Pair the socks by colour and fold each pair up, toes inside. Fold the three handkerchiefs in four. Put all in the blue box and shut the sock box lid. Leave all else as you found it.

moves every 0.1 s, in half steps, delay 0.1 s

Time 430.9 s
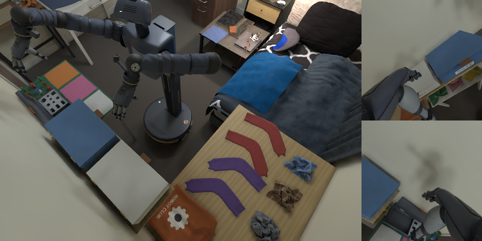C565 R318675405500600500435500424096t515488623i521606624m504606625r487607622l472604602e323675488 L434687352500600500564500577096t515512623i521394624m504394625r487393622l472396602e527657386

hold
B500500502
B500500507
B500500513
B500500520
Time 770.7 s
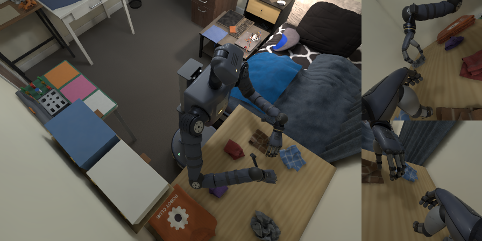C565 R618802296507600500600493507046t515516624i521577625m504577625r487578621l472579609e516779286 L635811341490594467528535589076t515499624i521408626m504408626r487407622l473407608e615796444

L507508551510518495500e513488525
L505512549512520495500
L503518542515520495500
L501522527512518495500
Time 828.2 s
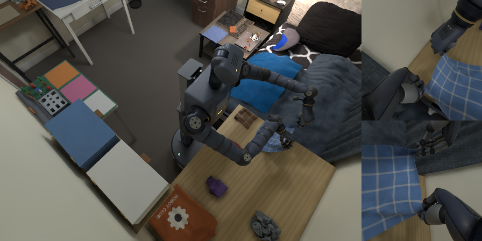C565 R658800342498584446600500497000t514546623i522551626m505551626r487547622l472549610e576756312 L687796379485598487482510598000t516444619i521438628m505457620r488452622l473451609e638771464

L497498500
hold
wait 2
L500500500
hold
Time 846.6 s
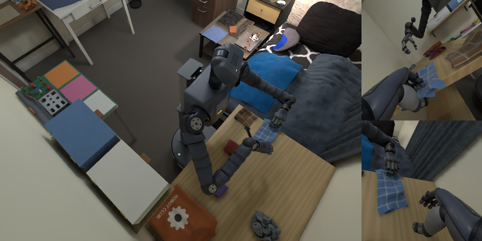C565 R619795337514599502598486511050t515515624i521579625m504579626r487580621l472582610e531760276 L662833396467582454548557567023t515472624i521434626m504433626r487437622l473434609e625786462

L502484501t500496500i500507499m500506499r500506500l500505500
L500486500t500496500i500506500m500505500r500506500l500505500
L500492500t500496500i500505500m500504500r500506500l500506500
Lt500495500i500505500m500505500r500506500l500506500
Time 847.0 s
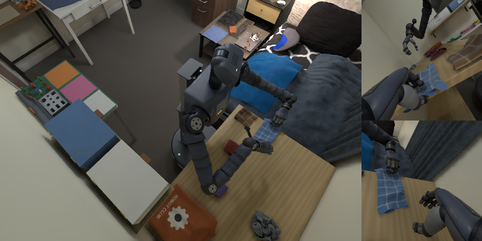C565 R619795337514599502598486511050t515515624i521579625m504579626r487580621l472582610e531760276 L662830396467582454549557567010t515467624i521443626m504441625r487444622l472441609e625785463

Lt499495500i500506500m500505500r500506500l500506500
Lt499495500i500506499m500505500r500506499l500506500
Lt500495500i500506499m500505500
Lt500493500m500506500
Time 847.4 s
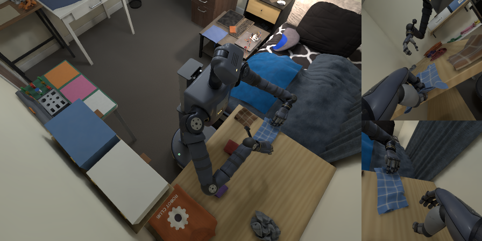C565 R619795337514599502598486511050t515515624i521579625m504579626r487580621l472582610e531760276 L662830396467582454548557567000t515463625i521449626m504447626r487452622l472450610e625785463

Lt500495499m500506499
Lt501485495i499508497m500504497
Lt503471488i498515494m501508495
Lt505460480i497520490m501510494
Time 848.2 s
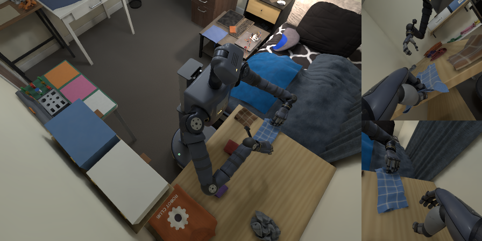C565 R619795337514599502598486511050t515515624i521579625m504579626r487580621l472582610e531760276 L662830396467582454548557567000t514462625i522450626m503449626r487453621l472451610e625785463

hold
L500498500
L498490499501500498500
L497482497504500498500
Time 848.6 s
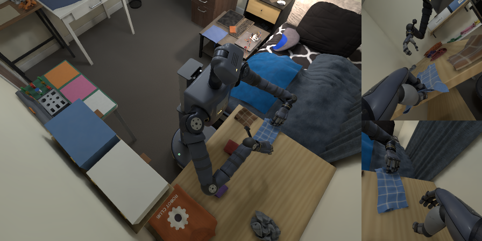C565 R619795337514599502598486511050t515515624i521579625m504579626r487580621l472582610e531760276 L662829396467582454549557567000t514462625i522450626m502449626r487453621l472451610e625785463

L495476496507500495500
L495472493507500495500
L492470491507500495500
L491468489508500494500
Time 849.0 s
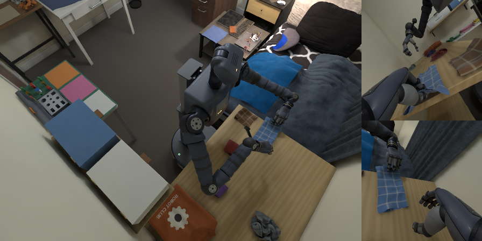C565 R619795337514599502598486511050t515515624i521579625m504579626r487580621l472582610e531760276 L661824395469585458550552569000t514462625i522450626m502449626r487453621l472451610e624784466

L489468488509500492500
L489470485511498494500
L484470481512498492500
L481470476513496490500
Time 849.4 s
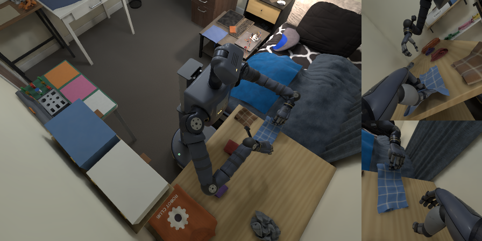C565 R619795337514599502598486511050t515515624i521579625m504579626r487580621l472582610e531760276 L659816392476591466553542574000t514462625i522450626m502449626r487453621l472451610e624782470

L477472472513496490500
L475472468515496489500e508488509
L473474464515496489500
L472480462515496492500
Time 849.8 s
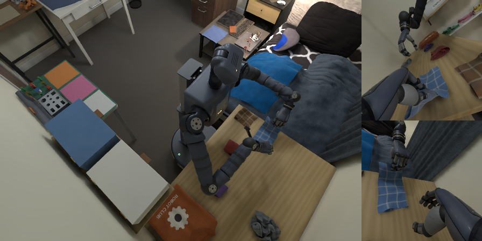C565 R619795337514599502598486511050t515515624i521579625m504579626r487580621l472582610e531760276 L654811386483595475553530579000t514462625i522450626m502449626r487453621l472451610e625780472

L470486464515494492500
L472490465515494489500
L473494467516494487500
L475500468518492489500
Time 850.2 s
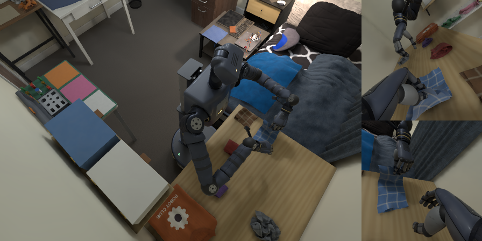C565 R619795337514599502598486511050t515515624i521579625m504579626r487580621l472582610e531760276 L648809378493599488551514585000t514462625i522449626m502449626r487453621l472451610e628779469

L478504470518492492500
L479508472518492492500
L480510475515494492500
L481510476512494492500
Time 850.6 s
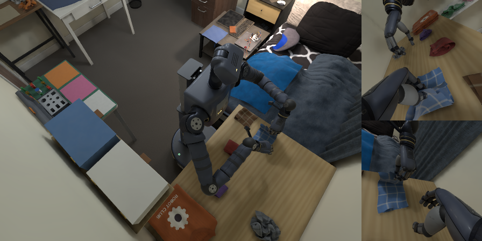C565 R619795337514599502598486511050t515515624i521579625m504579626r487580621l472582610e531760276 L643810372500600501547499588000t514461625i522449626m502449626r487453621l472451610e630780463

L484510479511494494500
L487508484510496495500
L494504492505498497500
hold
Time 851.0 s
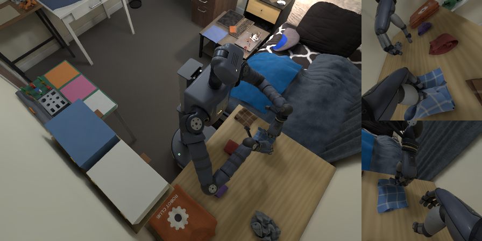C565 R619795337514599502598486511050t515515624i521579625m504579626r487580621l472582610e531760276 L641812369504600508544491589000t514461625i522449626m502449626r487453621l472451610e631782459

hold
hold
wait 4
R501496493500498500500 L497502497501504498500
R500494484 L494504492504510498500
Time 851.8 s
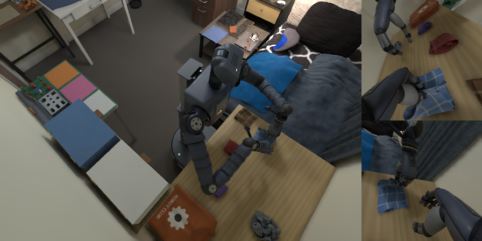C565 R619795337514599502598486512050t515515624i521579625m504579626r487580621l472582610e531760276 L641812369504600508544491589000t514461625i522449626m502449626r487453621l472451610e631782458

R498492477 L490506487505514497500
R498492475500498500500 L489506485505516497500
R499490473 L486508485505518497500
R501490472500498500500 L487508484505520497500
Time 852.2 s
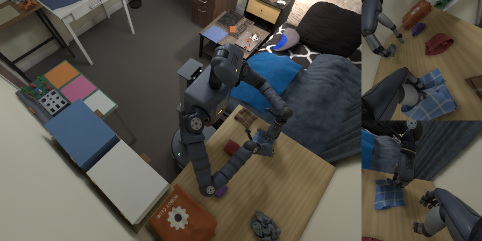C565 R618793331514599502598486513050t515515624i521579625m504579626r487580621l472582610e527757273 L639814366508599512555486583000t514461625i522449626m502449626r487453621l472451610e633782452

R500490469500498500500 L487512484507522495500
R499492467500496500500 L486512483507522495500
R496494468 L486512483504524495500
R498494469500498500500 L489512485504524495500
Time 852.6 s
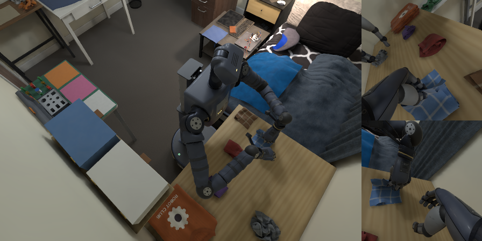C565 R618792325514599502598486515050t515515624i521579625m504579626r487580621l472582610e524755272 L636816363513598514566481573000t514461625i522449626m502449626r487453621l472451610e634782447

R498494472 L490514487504522495500
R498494475 L490516487503522497500
R498496477500498500500 L492516488503520497500
R500498479 L492514491503518497500
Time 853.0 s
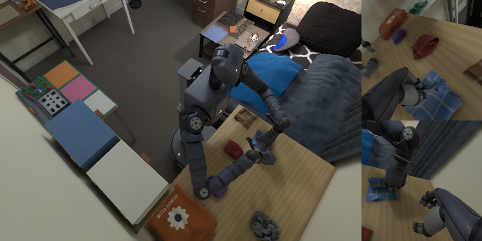C565 R618791319514599502598486516050t515515624i521579625m504579626r487580621l472582610e520752270 L634819360518597514577477560000t514461625i522449626m502449626r487453621l472451610e635782441

R497498482 L494512492501514498500
R498498487 L495508493501510498500
L497504497501506498500
R501500498
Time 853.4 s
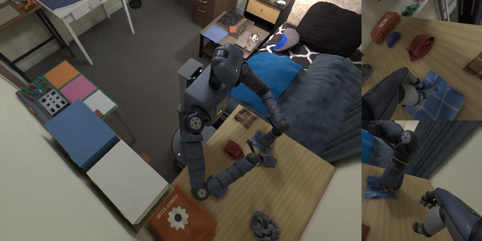C565 R618790315514599502598486517050t515515624i521579625m504579626r487580621l472582610e518751269 L633822358521597514582475552000t514461625i522449626m502449626r487453621l472451610e635782437

hold
hold
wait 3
L498500499501496498500
L498500499503492497500
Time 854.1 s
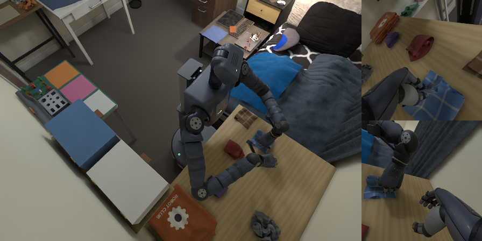C565 R618790315514599502598486517050t515515624i521579625m504579626r487580621l472582610e518751269 L633822358521597514581474552000t514461625i522449626m502449626r487453621l472451610e635782437

L497500497504488495500
L497500495507484492500
L497500495507482492500
L497498495507480492500
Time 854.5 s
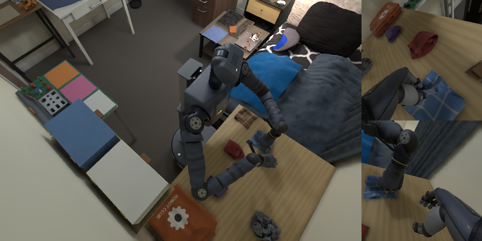C565 R618790315514599502598486517050t515515624i521579625m504579626r487580621l472582610e518751269 L633822357524595521574469560000t514461625i522449626m502449626r487453621l472451610e635783436

L495500496509478492500
L497500495509478492500
L497500495508480491500
L497498495508480491500
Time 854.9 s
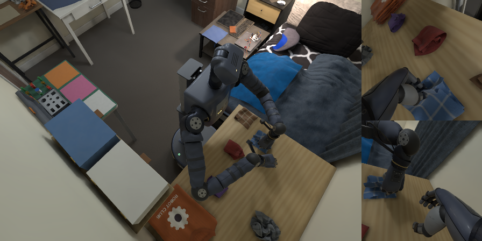C565 R618790315514599502598486517050t515515624i521579625m504579626r487580621l472582610e518751269 L632822357525592530562461568000t514461625i522449626m502449626r487453621l472451610e634783434

L497498495507482492500
L495500496507484492500
L497500497505486494500
L500500497504488495500
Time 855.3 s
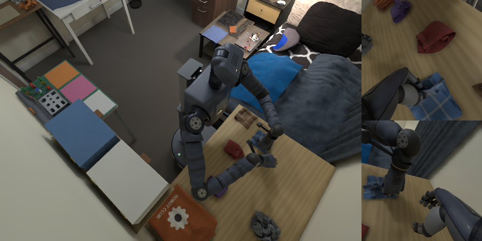C565 R618790315514599502598486517050t515515624i521579625m504579626r487580621l472582610e518751269 L631821356526589538550454573000t514461625i522449626m502449626r487453621l472451610e633784431

hold
hold
hold
L495502496t506463482
L494504492t504471487i497516493m502508496r500498500l500498500
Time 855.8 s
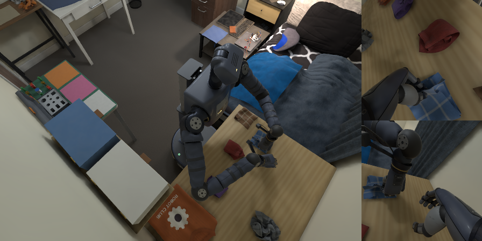C565 R618790315514599502598486517050t515515624i521579625m504579626r487580621l472582610e518751269 L631821356525588540547453575000t514461625i522449626m502449626r487453621l472451610e633784430

L495504490t502492496i499501498m502496498r500489501l499491500
L494500492t502499499i497497500m501499499r500493500l499494500
L495500493t502510500i497488500m501491499r501492500l500487500
L497500495t503520500i498480499m501485499r500485500l501486500
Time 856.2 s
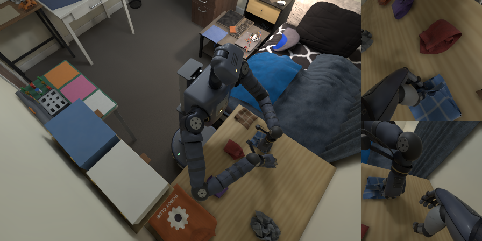C565 R618790315514599502598486517050t515515624i521579625m504579626r487580621l472582610e518751269 L630822354525588540547453575000t513459624i522446626m503445625r487445621l471444610e632785428

Lt502517500i498482499m501486500
L497498497t500508500i499492500m500493500r500491500l501493500
L494498492499500502500t500500501i500500501
L488498487495500503500t499499500r500499500l500498500
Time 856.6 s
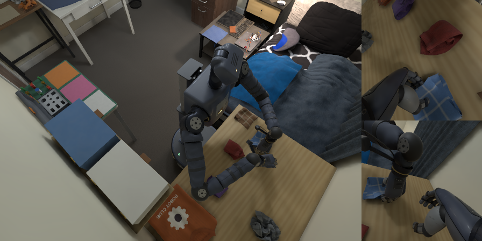C565 R618790315514599502598486517050t515515624i521579625m504579626r487580621l472582610e518751269 L630822353525588540547453575032t516476624i520429625m504431625r487432622l473431610e632785427

L487496484490498505500r500499500
L489492488488498508500
L495482493487496510500
L500472500484492510500t500505501i500496500m500495501r500496500l500495500
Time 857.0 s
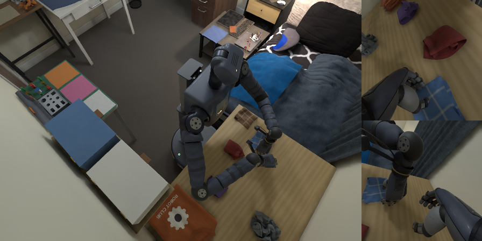C565 R618790315514599502598486517050t515515624i521579625m504579626r487580621l472582610e518751269 L627821350520592533548461578029t515475624i521431626m504431625r488430622l473429610e631786428

L499464502481492510500t500510501i500490500m500490501r500490500l500490500
L502458504481492510500t500509500m500491500
L507460504481492510500
L512466505481492510500
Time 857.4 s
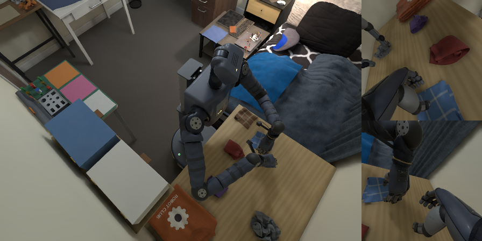C565 R618790315514599502598486517050t515515624i521579625m504579626r487580621l472582610e518751269 L627812350512597521545476586048t515484625i521422626m504422625r488421622l472419610e631786434

L518470507482492508500
L522474511485494508500
L525478511486494507500e495502525
L526480509486494507500
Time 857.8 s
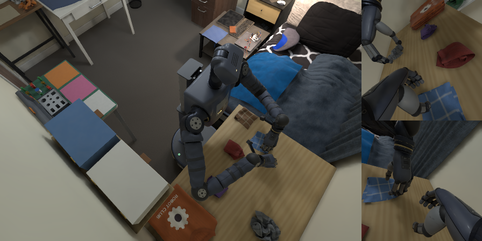C565 R618790315514599502598486517050t515515624i521579625m504579626r487580621l472582610e518751269 L630807351505599510542489590049t515485624i521421626m504421625r488420622l472419610e631786439

L522484508489496506500
L519488508492496503500
L512494505
hold
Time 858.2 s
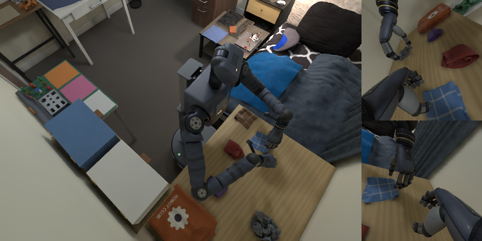C565 R618790315514599502598486517050t515515624i521579625m504579626r487580621l472582610e518751269 L635803352501600501539499592049t515485624i521421626m504421625r488420622l472419610e631786443

hold
hold
hold
hold
Re498520506
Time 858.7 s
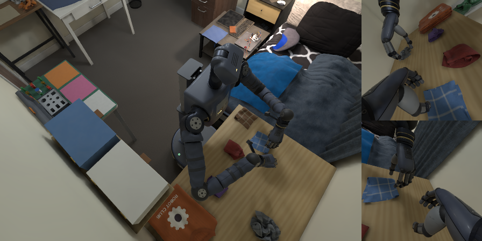C565 R618790315514599502598486517050t515515624i521579625m504579626r487580621l472582610e518751269 L635803352501600501539499592049t515485624i521421626m504421625r488420622l472419610e631786443

Re496546517
Re496560526
Re497564531
Re500564534
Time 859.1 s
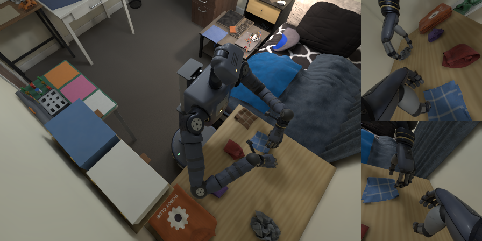C565 R618790315514599503598486517050t515515624i521579625m504579626r487580621l472582610e517762274 L635803352501600501539499592049t515485624i521421626m504421625r488420622l472419610e631786443

Re501562538
Re505562544
Re508562549
Re511562554
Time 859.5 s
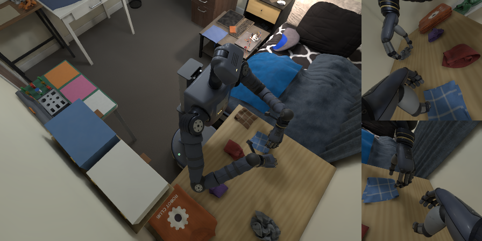C565 R618790315514599503598486517050t515515624i521579625m504579626r487580621l472582610e518773281 L635803352501600501539499592049t515485624i521421626m504421625r488420622l472419610e631786443

Re512552550
hold
hold
hold
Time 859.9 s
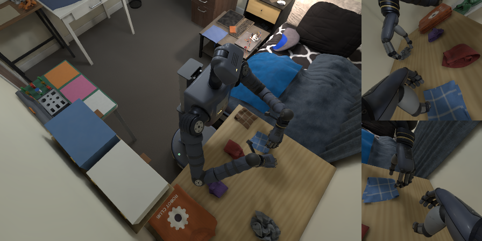C565 R618790315514599502598486517050t515515624i521579625m504579626r487580621l472582610e520783290 L635803352501600501539499592049t515485624i521421626m504421625r488420622l472419610e631786443

Re502504504
Re507518522
Re512534542
Re515538553
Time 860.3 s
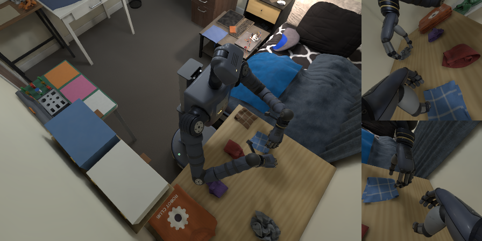C565 R618790315514599503598486517050t515515624i521579625m504579626r487580621l472582610e520784292 L635803352501600501539499592049t515485624i521421626m504421625r488420622l472419610e631786443

Re518536555
Re514524539
hold
hold
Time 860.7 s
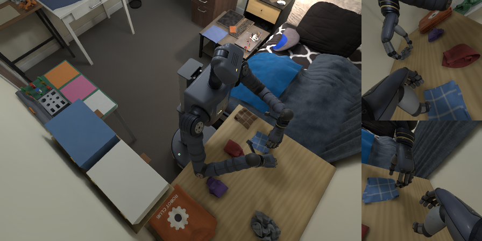C565 R618790315514599503598486517050t515515624i521579625m504579626r487580621l472582610e523792302 L635803353501600501539499592049t515485624i521421626m504421625r488420622l472419610e631786443

R496500489498502499500t500505500i500495500m500495500r500495500l500496500 L499506502499502502500t500505500i500495499m500495500r500495500l500495500
R493502481498504499500t501509499i500496500m500497499l500495500 L499512507499504502500t500506500
R492502475498506499500t500504500m500497500r500497500l500499500 L499516510500504500500i500496500r500496500
R491502471498508499500t500507499i500496499m500498499r500499500l500498500 L499516510500504500500l500499500
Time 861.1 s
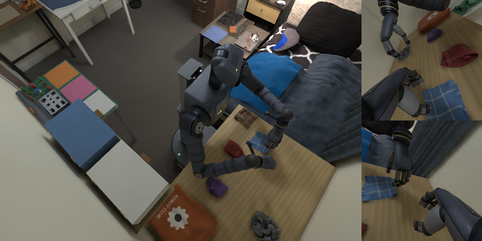C565 R617791312514599501598486515040t515521624i521576625m504576625r487576622l472578610e522792302 L635805353500600500541500591058t514490624i521417625m504417625r488416622l472414610e630786444

R490506465497508497500t501516497i499491499m500494499 L499520510500504500500
R490508462497508497500t500503500i500498500m500499500 L500522513500506500500
R487508460497510497500t500492502i500503501 L500522513500506500500
R487508457497512497500 L500522513499506502500
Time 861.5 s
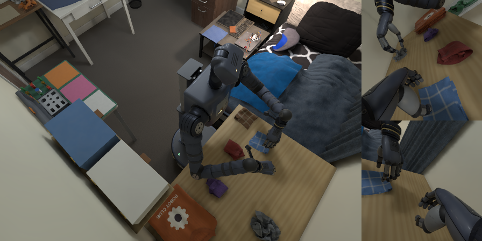C565 R614792303516599498598484508032t515526624i521572625m504573625r487576622l472577610e516791300 L635810356500600500544500590060t514491624i521416625m504416625r488415622l472413610e629787448

R485510456497512497500 L500524513499508502500
R485512453497512497500t500498500e475504502 L500524513498508499500
R484512452495512496500 L499524510498506499500
R484514452495514496500 L499524510500506500500
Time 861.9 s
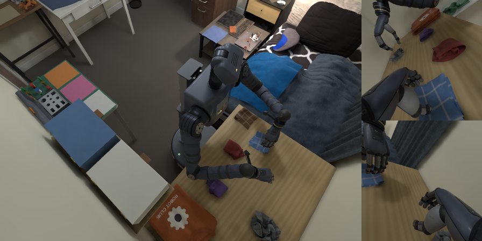C565 R612794294518598495598482500040t515519625i521574626m504574625r487576622l472577610e512792300 L635815359500600499549501587060t514491624i521416625m504416625r488415622l472413610e628787450

R482514450496514499500 L501522508500508500500
R481514452496514499500t500503500i500497500m500497500r500496500l500497500 L500522506500508500500
R482516453494512495500t500507499i500496500m500499500 L500522503499506502500
R482518453492512493500t500502500i500498500m500498500 L499520502
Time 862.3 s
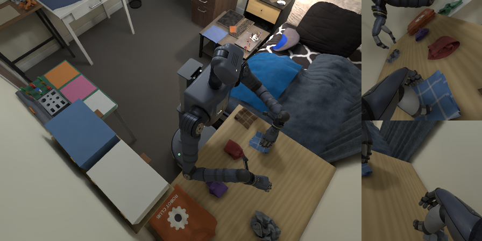C565 R607798282520597489597479490035t515522625i521572626m504572625r487572622l472575610e504792300 L635820360499600499554501584060t514491624i521416625m504416625r488415622l472413610e626788452

R481518455491512495500 L500520500500502500500
R480520456490512497500 L500518500
R481522457490510497500 L500516500
R483522459491510495500 L500516500
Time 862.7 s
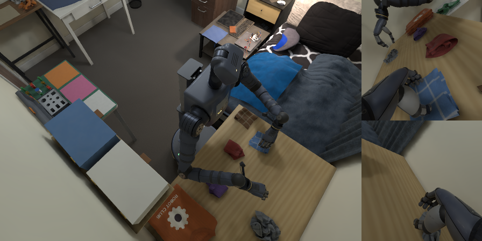C565 R603802272522596480595475483034t515522625i521571626m504572625r487572621l472574610e498792302 L635824360499600499555501584060t514491624i521416625m504416625r488415622l472413610e625788452

R481522460491510495500 L500516500
R482522463491510495500 L500514500
R485520466491510495500 L500512500
R486522470493508496500 L500510500
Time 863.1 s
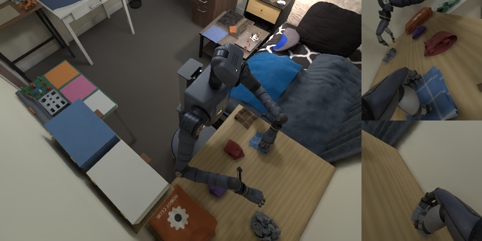C565 R600807263524593473593470478034t515522625i521571626m504572625r487572621l472574610e493793304 L635827360499600499555501584060t514491624i521416625m504416625r488415622l472413610e625789452

R487520473493508496500 L500508500
R487516475494506498500 L500508500
R490514478494506498500 L499506502
R492512482 L499504502
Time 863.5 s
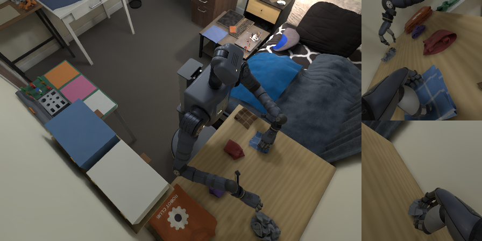C565 R597811257524591467591467475034t515522625i521571626m504572625r487572621l472574610e491794306 L635829360499600499555501584060t514491624i521416625m504416625r488415622l472413610e624789452

R495508490498502499500 L500504500t501500500
hold
L502502494
L505502488
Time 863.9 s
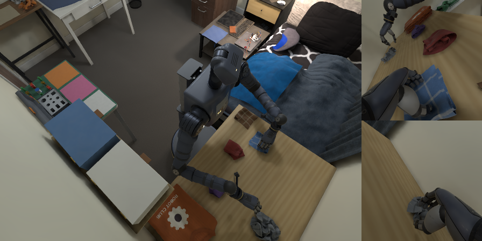C565 R596812256525591466590466474034t515522625i521571626m504572625r487572621l472574610e490794307 L635829360500600499555501584060t515491624i521416626m504416625r488415622l472413610e624789452

L504502483
L506502481m500499501
L505502478t499499501i501500500
L507502477
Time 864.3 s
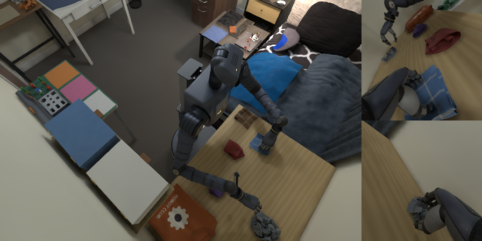C565 R596812256525591466590466474034t515522625i521571626m504572625r487572621l472574610e491794307 L636829356499600499555501584061t516492624i521416626m504416625r488415622l472413610e625790448

L507502474t499498500
R500500500 L505504473
L502504473t500498500i499502500m500501500r500506500l500506500
L501502474t500492500i499506500m500504500r500507500l500507500
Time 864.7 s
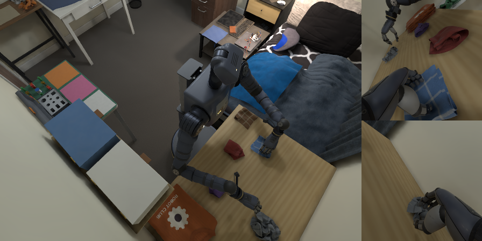C565 R596812256525591466590466474034t515522625i521571626m504572625r487572621l472574610e490794307 L637829350499600499555501584059t515491625i521416626m504417625r488417622l472415610e626790442

L500502482r500506500l500506499
Lt500495500m500503500r500504500l500504499
Lt500497500i500503500m500503500r500505500l500504500
Lm500503500r500505500l500504500
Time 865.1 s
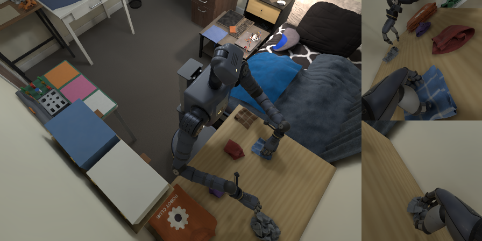C565 R596812256525591466590466474034t515522625i521571626m504572625r487572621l472574610e490794307 L637829348499600499555501584049t516485625i521421626m504421625r488423622l472422609e626790440

Lm500503500r500504500
Li500502500m500503500r500503500l500503500
L497504495r500503500
L493504484i500502500l500502500
